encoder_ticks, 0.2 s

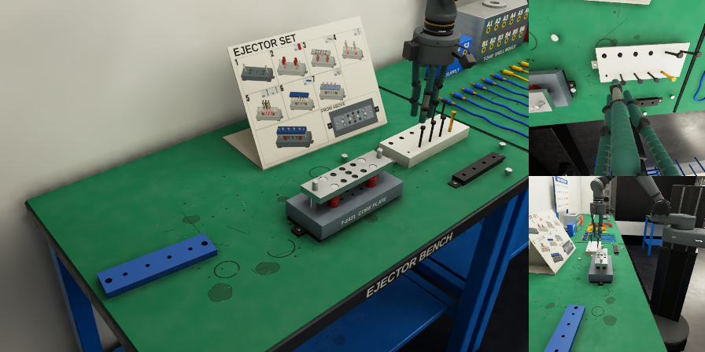R joints 55 21 30 100 -16 58 -72, 236 -494 130, 0 0 -100, -35 -94 0, 26. Torso joints 761. Base. Camera 790 575 722, -13 -82 -56, -99 16 0
2678,2291,2393,3184,1871,2714,1229,26,761,0,0,2048

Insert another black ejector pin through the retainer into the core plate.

2689,2297,2411,3182,1874,2691,1220,26,761,0,0,2048
